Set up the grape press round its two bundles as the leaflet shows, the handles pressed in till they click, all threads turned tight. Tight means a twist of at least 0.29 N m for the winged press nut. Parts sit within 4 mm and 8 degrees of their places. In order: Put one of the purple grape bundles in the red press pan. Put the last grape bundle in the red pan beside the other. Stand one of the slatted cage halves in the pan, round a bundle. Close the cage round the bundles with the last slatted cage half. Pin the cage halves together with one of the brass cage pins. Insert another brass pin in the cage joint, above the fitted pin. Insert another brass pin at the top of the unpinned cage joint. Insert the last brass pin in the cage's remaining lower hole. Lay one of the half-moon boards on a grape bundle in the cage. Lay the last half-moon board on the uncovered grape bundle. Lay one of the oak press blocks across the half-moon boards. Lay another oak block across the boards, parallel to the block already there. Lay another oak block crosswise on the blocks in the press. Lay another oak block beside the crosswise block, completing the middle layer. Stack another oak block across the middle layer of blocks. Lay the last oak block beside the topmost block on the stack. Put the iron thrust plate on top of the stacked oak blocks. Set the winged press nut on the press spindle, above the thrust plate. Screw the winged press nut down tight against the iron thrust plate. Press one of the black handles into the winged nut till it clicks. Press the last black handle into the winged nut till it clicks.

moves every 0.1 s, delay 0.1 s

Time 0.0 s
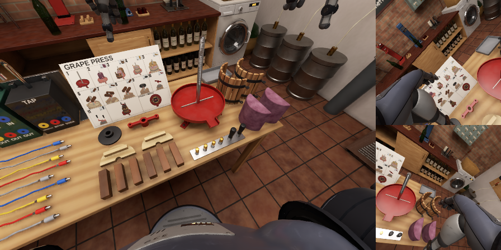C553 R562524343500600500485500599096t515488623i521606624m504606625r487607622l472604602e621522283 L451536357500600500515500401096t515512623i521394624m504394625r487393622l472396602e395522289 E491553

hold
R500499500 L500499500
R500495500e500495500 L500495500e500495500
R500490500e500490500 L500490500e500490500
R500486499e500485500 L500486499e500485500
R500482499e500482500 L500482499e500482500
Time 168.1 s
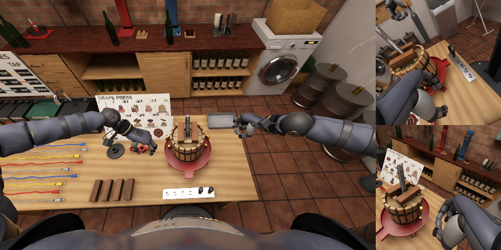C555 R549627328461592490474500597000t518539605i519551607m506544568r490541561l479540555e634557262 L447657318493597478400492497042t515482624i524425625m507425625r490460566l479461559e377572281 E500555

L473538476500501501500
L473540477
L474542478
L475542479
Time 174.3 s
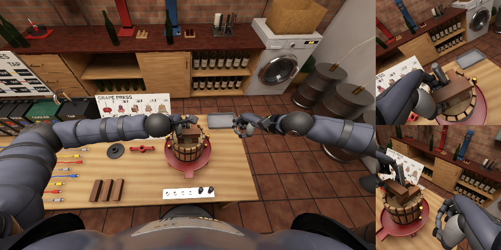C555 R549626328462592490474500597000t518539606i520551608m506544568r490541561l479540555e634557262 L492632332525597495503494400025t515474624i524434625m506434625r490457556l478458551e401586298 E500555

L500505500501500501500t500496499i500502499m500503499
L499505500t500501500i500499500m500499500
L499503500t500502500i500498500m500498500
Lt500503500i500496500m500497500
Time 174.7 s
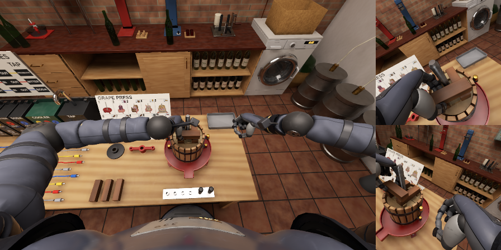C555 R549626328462592490474500597000t518539606i520551608m506544568r490541561l479540555e634557262 L492635332523597495503495400027t515476624i524433625m507433625r490457556l478458551e401586298 E500555

Lt500504500i500495500m500496500
Lm500495500r500501502l500502504
Lr500502506l500501503
Lr500501504l501502506
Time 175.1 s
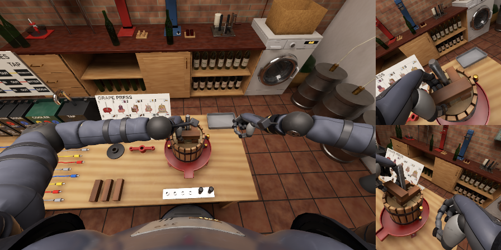C555 R549626328462592490474500597000t518539606i520551608m506544568r490541561l479540555e634557262 L492635332523597495503495400035t515479624i524429625m507429625r490457556l478458551e401586298 E500555

L500499500i500499500l501500503
L497494500500502500500r500500502l500500503
L494488500500504500500l500500502
Ri500498499 L486481499499509500500r500500502
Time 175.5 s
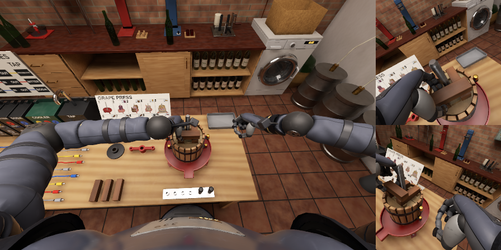C555 R549626328462592490474500597000t518539606i520551608m506544568r490541561l479540555e634557262 L492634332523597495502495400038t515480624i524427625m507427625r490459561l478460557e400585298 E500555

L477478497499514500500r500500502
L470486495500517500500r500500502l501500501
L466500492500518500500t500502500i500498500m500498500r500500502
L463514489499518500500e464483468
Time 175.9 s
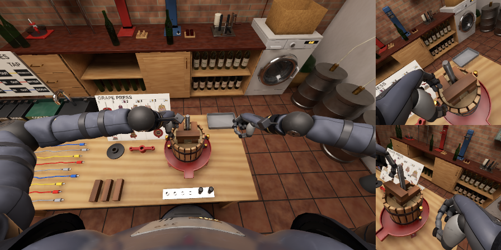C555 R549626328461592490474500597000t518539606i520551608m506544568r490541561l479540555e633557262 L483627331521597490483494402039t515480624i524427625m507427625r490459564l478460559e389577293 E500555

L462524486499518500500r500501501e468485466
L462529485500518500500r500501501e472487466
L461531485500518500500
L461532485500518500500
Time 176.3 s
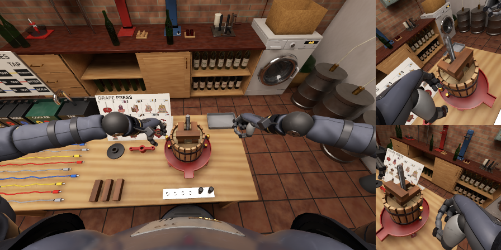C555 R549626328461592490474500597000t518539606i520551608m506544568r490541561l479540555e634557262 L466636325517597485457493410042t514482624i524425625m507425625r490460566l479460559e375571279 E500555

L462532484500518501500
Ri500499499 L463533483500518501500
L464533483500519501500
L465534482500519501500
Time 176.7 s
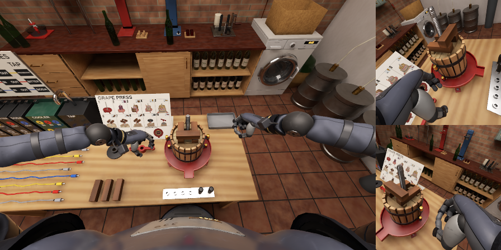C555 R549626328462592490474500597000t518539606i520551608m506544568r490541561l479540555e634557262 L450650318512597480434493425042t514482624i524425625m507425625r490460566l479460559e369567269 E500555

L465534481499519500500
L466535479499519500500
L467536479500519501500
L468536479501519501500
